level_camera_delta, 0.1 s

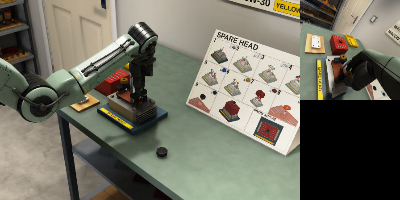R -40 646 1124, 0 100 0, 1 0 100, 21, tips 21 37 148, 31 77 150, 8 76 150, -14 51 67. Base. Camera 785, 0 53 85, 100 0 0

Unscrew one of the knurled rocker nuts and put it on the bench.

R499500501500532500504t500498500i500503500m500503500r500500500
